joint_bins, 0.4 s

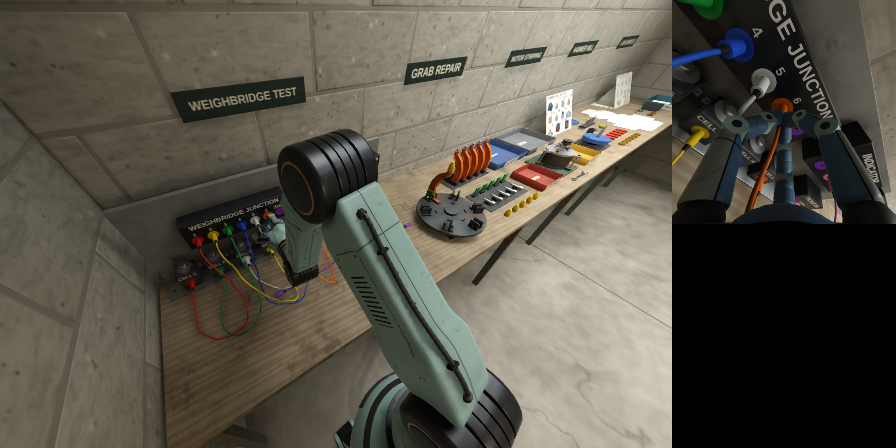R joints -9 37 125 11 -71 57, 624 63 1057, 99 -1 -10, 4 -87 49, 1, tips 0 -9 146, 3 2 144, -11 7 146. Torso joints 310. Base. Camera 34 167 1567, 62 -38 -69, -52 -85 0

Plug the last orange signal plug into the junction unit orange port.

127 125 137 129 121 129 0 128 128 128 129 129 128 128 128 128 128 128 128 128
